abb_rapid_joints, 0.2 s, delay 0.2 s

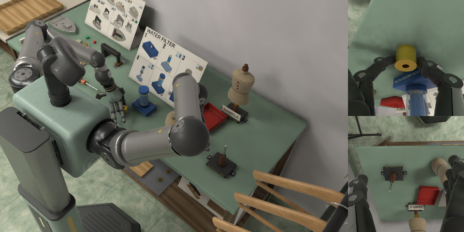R joints 3 133 14 137 -64 40 61, 345 -339 303, 0 1 -100, 0 100 1, 126, tips 0 -75 145, 23 74 147, 0 74 147, -23 74 147. L joints 92 50 -115 120 -49 -14 8, 471 151 28, 20 -28 -94, 82 57 0, 31, tips 0 25 145, 23 -103 129, 0 -23 147, -23 -100 131. Torso joints 714. Base. Camera -399 -777 1381, 55 38 -74, 61 -79 4
T_ROB_R: MoveAbsJ [3.3,132.7,14.0,136.8,-64.1,39.6,60.5], vmax, fine, tool0;
T_ROB_R: g_MoveTo 126.1;
T_ROB_R: Set_thumb [0.0,-75.3,145.1];
T_ROB_R: Set_index [23.0,73.7,146.7];
T_ROB_R: Set_middle [0.0,73.7,146.7];
T_ROB_R: Set_ring [-23.0,73.6,146.7];
T_ROB_L: MoveAbsJ [91.8,50.4,-114.7,120.4,-48.8,-14.4,8.0], vmax, fine, tool0;
T_ROB_L: g_MoveTo 30.9;
T_ROB_L: Set_thumb [0.0,25.1,144.8];
T_ROB_L: Set_index [23.0,-102.6,129.2];
T_ROB_L: Set_middle [0.0,-23.5,146.9];
T_ROB_L: Set_ring [-23.0,-100.3,131.3];
Set_torso [713.6];
Set_base [0.0,0.0,0.0];

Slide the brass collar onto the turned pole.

T_ROB_R: MoveAbsJ [3.3,132.6,13.9,136.9,-64.1,39.5,60.6], vmax, fine, tool0;
T_ROB_R: Set_index [23.0,73.6,146.8];
T_ROB_L: MoveAbsJ [92.6,50.3,-115.2,120.6,-48.6,-14.2,8.3], vmax, fine, tool0;
T_ROB_L: g_MoveTo 10.8;
T_ROB_L: Set_thumb [0.0,-3.0,132.3];
T_ROB_L: Set_index [23.0,-93.7,136.6];
T_ROB_L: Set_middle [0.0,17.5,124.9];
T_ROB_L: Set_ring [-23.0,-92.4,137.6];
Set_torso [714.6];
Set_base [-0.1,0.2,0.0];
